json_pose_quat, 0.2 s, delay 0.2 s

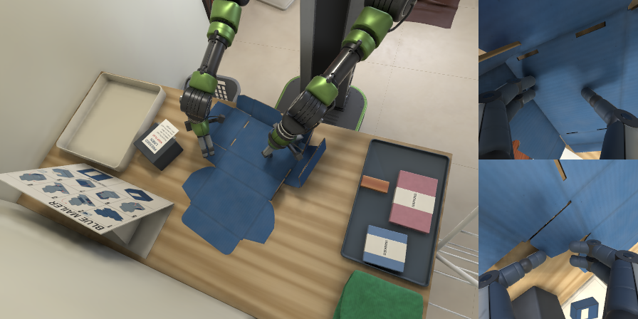R 599 -211 12, 42 16 -89, 57 72 40, 31, tips 0 -25 130, 12 23 131, -12 23 131. L 500 31 19, -12 -13 -98, 81 -58 -2, 70, tips 0 44 144, 12 -43 145, -12 -43 145. Base. Camera 856 230 884, -28 -33 -90, -43 88 -19
{"right": {"position": [0.599, -0.211, 0.012], "rotation": [0.176, 0.345, 0.909, 0.152], "gripper": 0.031, "thumb": [0.000, -0.025, 0.130], "index": [0.012, 0.023, 0.131], "middle": [-0.012, 0.023, 0.131]}, "left": {"position": [0.500, 0.031, 0.019], "rotation": [0.030, 0.885, 0.457, -0.084], "gripper": 0.070, "thumb": [0.000, 0.044, 0.144], "index": [0.012, -0.043, 0.145], "middle": [-0.012, -0.043, 0.145]}, "base": [0.000, 0.000, 0.000]}

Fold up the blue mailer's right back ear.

{"right": {"position": [0.600, -0.214, 0.014], "rotation": [0.175, 0.346, 0.909, 0.154], "gripper": 0.029, "thumb": [0.000, -0.023, 0.130], "index": [0.012, 0.023, 0.130], "middle": [-0.012, 0.023, 0.130]}, "left": {"position": [0.498, 0.032, 0.007], "rotation": [0.024, 0.885, 0.456, -0.091], "gripper": 0.080, "thumb": [0.000, 0.055, 0.145], "index": [0.012, -0.043, 0.147], "middle": [-0.012, -0.043, 0.146]}}
